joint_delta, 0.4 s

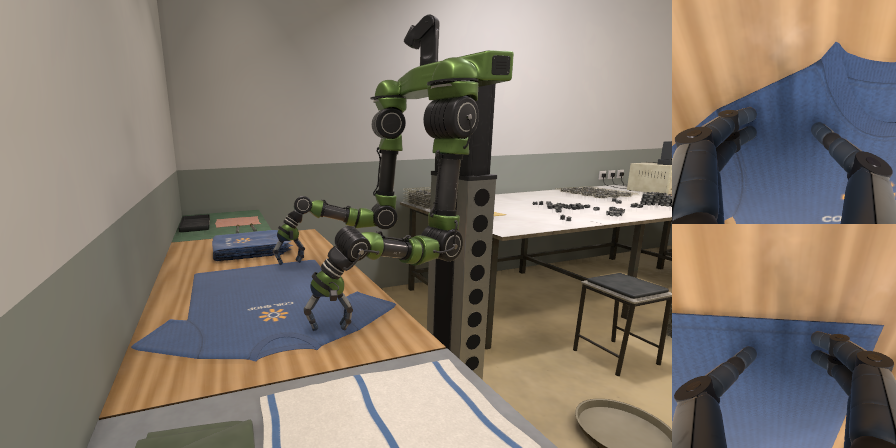R joints 12 -3 109 14 -69 159, 499 -283 807, -1 0 -100, -99 -16 1, 60, tips 0 -39 145, 12 37 146, -12 37 146. L joints 16 -2 108 17 -70 154, 496 310 805, -1 0 -100, 99 -16 -1, 60, tips 0 39 145, 12 -38 147, -12 -38 147. Torso joints 608. Base. Camera 747 1244 1308, -28 -93 -22, -96 29 -2

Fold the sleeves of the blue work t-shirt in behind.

R499498494500508499501t500500500i500500500m500500500 L499499498499503500501t500500500i500500500m500500500 B500500500
